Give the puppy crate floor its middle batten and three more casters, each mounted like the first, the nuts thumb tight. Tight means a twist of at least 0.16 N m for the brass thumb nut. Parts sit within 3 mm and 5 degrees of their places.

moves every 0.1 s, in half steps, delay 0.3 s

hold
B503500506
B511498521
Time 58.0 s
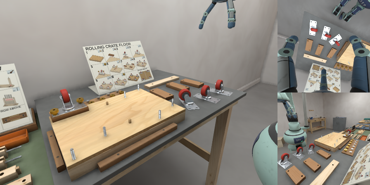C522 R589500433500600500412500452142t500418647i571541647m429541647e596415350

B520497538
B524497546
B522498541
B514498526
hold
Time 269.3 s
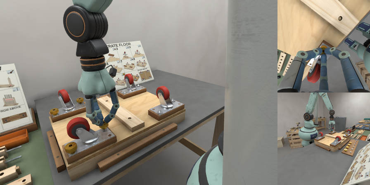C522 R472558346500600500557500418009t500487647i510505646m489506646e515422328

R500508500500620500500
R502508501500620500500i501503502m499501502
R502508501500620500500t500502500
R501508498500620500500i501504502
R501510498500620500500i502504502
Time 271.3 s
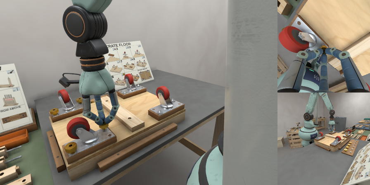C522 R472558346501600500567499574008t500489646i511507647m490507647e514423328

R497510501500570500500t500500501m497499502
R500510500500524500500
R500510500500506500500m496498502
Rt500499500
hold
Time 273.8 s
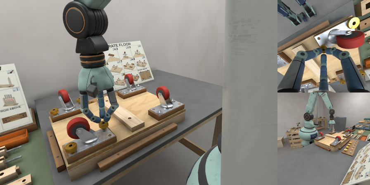C522 R472556346500600500401500511009t500487647i511506647m489506646e516422327

R500500500500384500500
R500500500500384500500
R500500500500384500500
R500502500500382500500
R500502500500382500500
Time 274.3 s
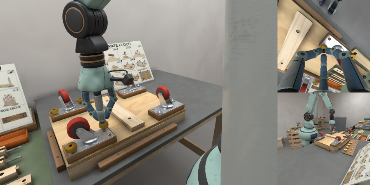C522 R471556346500600500446500416009t500487647i511506647m489506646e516422327

R500500500500382500500
R500502500500382500500
R500508500500392500500
R500514500500432500500
R500516500500484500500
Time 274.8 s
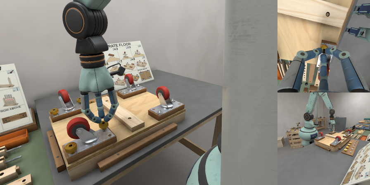C522 R471556346500600500543500410009t500487647i511506647m489506646e516422328

R500510500502546501500
R500508500502594501500
R500508500500616500500i500501501
R499508502500622500500i500502501m499500501
R499508502500620500500
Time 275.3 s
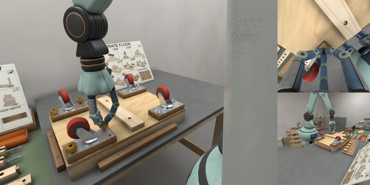C522 R472558346500600501566500425009t500487647i511505646m490506646e514423328

R500508500500622500500m499500502
R500508500500622500500i500503502
R500508500500618500500
R500508500500618500500i500504502m498501502
R500508500501620498500
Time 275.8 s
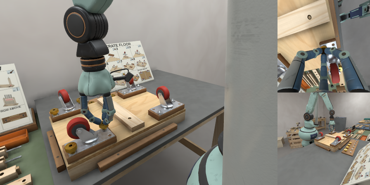C522 R472558346500600500471500404009t500487647i511505646m490506646e514423328

R500508500501620498500t500501500i500505502
R500508500500620500500m497502502
R500508500500620500500i500506502
R500510500500618500500
R499510502500618500500i501506502
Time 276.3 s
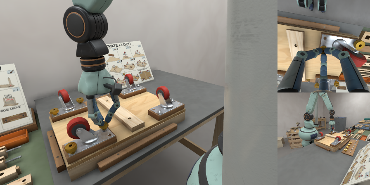C522 R472558346500600500400500496008t500487647i511504646m490506646e514423328

R499510502500620500500
R499510502500620500500i502507502
R500510500500620500500
R500510500500620500500
R500510500500620500500i502507502m497502502
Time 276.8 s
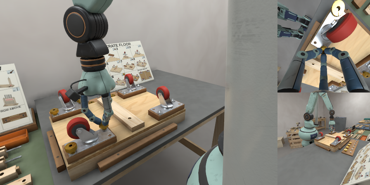C522 R472558346500600501453500588008t500487647i510505646m489506647e514423328

R499510502500620500500
R499510502500620500500i503507502
R500510500499620502500
R500510500502620501500
R500510500502620501500
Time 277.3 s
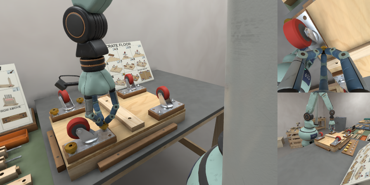C522 R471558346501600500559499581008t500487647i510507646m489506647e514423328

R500510500500612500500
R502510501500570500500i504504502m496501502
hold
R500508500500506500500
Ri504504502
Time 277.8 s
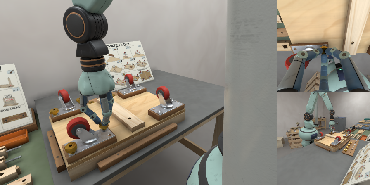C522 R471558346500600500600500491009t500487647i510508646m490507646e514423328

Ri504503502m495501502
hold
R502502501m495500502
R500494500500492500500i504502502
R500490500500450500500m495500502
R500490500500408500500i500498500m501500500
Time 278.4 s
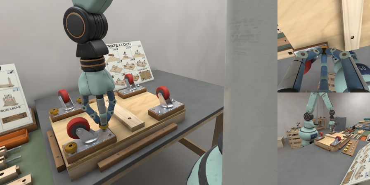C522 R471558346500600500599500485010t500487647i511508646m490507646e514423328

R500494500500388500500i498497499m503500499
R500498500500384500500i497497499
R500502500500384500500
R500502500500384500500m501499499
R500500500498382499500
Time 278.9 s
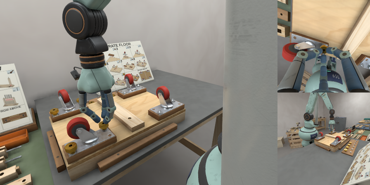C522 R471556346500600500578500562012t500487647i513508647m488507647e516422328

R500500500498382499500
R500500500500384500500
R500500500500382500500
R500500500500382500500
R500500500500382500500
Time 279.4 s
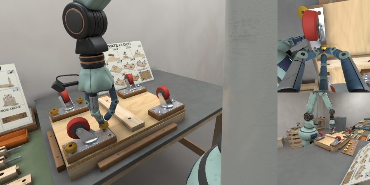C522 R471557346500600500478500598010t500487647i511507647m489506647e516422328

R500500500500382500500
R500500500500384500500
R500502500501382498500
R500500500501382498500
R500500500498382499500
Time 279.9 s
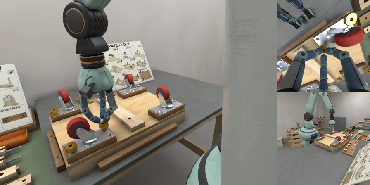C522 R471556346500600500406500534010t500487647i511507647m489506647e516422328

R500500500498384499500
R500500500500382500500
R500500500500380500500
R500500500500384500500
R500500500500384500500
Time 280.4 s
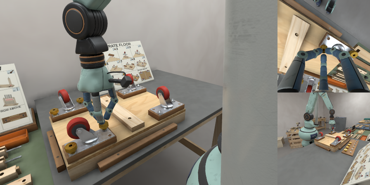C522 R471557346500600500429500430010t500487647i511507647m489506647e516422328

R500500500500382500500
R500502500500384500500
R500504500500382500500
R500508500500390500500
R500514500500432500500
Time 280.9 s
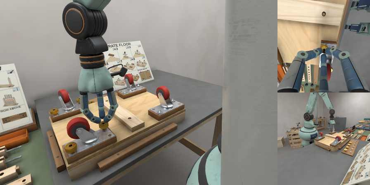C522 R471557346500600500542500409010t500487647i511507647m489506647e515422328

R500516500500486500500
R500510500500546500500
R500510500500594500500
R500510500500616500500
R500510500502620501500m500501501
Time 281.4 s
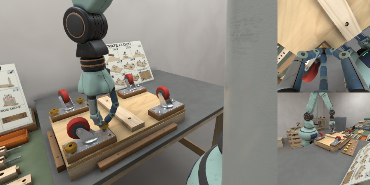C522 R472558346501600500573500432009t500487647i511506646m489506646e514423329

R500508500502620501500
R500510500500620500500i500502501
R500510500500620500500
R500510500500620500500i500503501
R500510500500620500500
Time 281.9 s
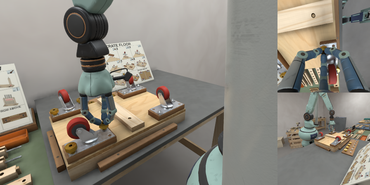C522 R472559346500600500483500402009t500487647i511505646m489506646e514423328

R500508500500620500500i500504502m499501502
R500508500500620500500
R500510500500622500500t500501499i500505502
R500510500500620500500m499502502
R498510499498620499500
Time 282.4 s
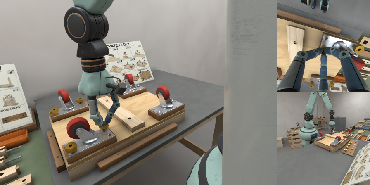C522 R472559346500600500401500484009t500487647i511504646m489506646e514423328

R498510499498620499500i501506502
R500510500500620500500
R500510500500622500500
R498510499500622500500
R497510501500618500500
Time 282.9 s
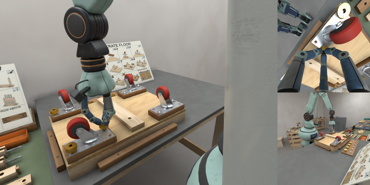C522 R472559346500600500433500574008t500487646i510506646m490506647e514423328

R499510502500620500500m498502501
R500510500499620502500
R498510499499622502500t500500501i502505502
R500510500500622500500i503505502
R500510500500620500500
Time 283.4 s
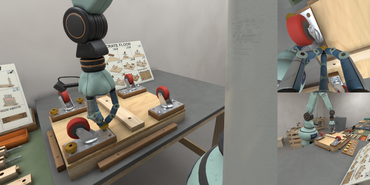C522 R472559346501600501538499593008t500488646i510506646m489506647e514423328

R500510500500622500500m498500502
R500510500500612500500
R500510500500570500500i503504502
Ri503504502
R500510500500506500500i503503502
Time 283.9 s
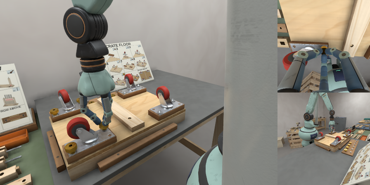C522 R471559346500600500600500496009t500488647i510507646m490507647e514423329

Rm497499502
hold
R500502500i504503502
R500496500500494500500m496499502
R500492500500452500500i503502501m496499501
R500490500500406500500i500499500m499500500
